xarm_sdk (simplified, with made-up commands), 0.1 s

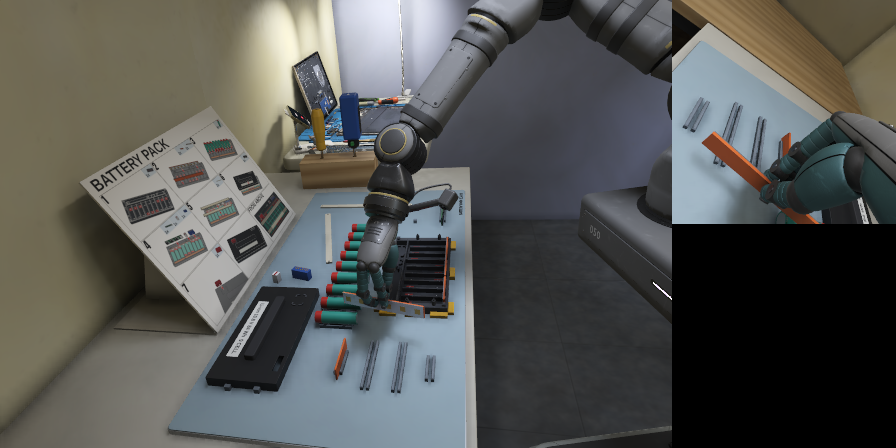R 506 6 66, 1 7 -100, 62 78 6, 0, tips 12 31 105, 18 42 105, 3 43 106. Base. Camera 554 582 481, 0 -89 -45, -99 6 -12
arm.set_servo_cartesian([505.6, 6.3, 65.5, 176.6, -2.2, 141.7])
arm.set_gripper_position(0)
arm.move_thumb(12.1, 31.2, 105.3)
arm.move_index(18.2, 41.6, 105.3)
arm.move_middle(3.0, 43.5, 105.6)
base.move(0.0, 0.0, 0.0)

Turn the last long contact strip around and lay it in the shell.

arm.set_servo_cartesian([493.9, -20.9, 65.2, 177.0, -3.2, 167.7])
arm.move_thumb(13.3, 43.0, 101.5)
arm.move_index(17.7, 38.1, 103.7)
arm.move_middle(3.3, 40.6, 104.3)
base.move(0.1, -0.1, 0.0)
